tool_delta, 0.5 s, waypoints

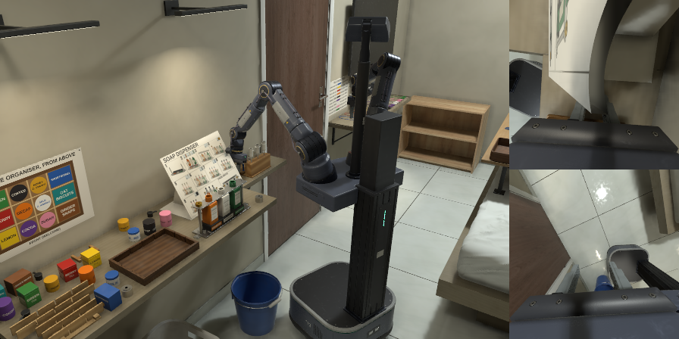R 579 786 2449, 0 100 0, 59 0 -80, 55. L -129 965 2072, -11 98 -18, -84 0 54, 26. Base. Camera 982, -1 41 91, 100 2 0

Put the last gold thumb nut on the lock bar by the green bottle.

R500499500 L504500480500499500474 B500500500
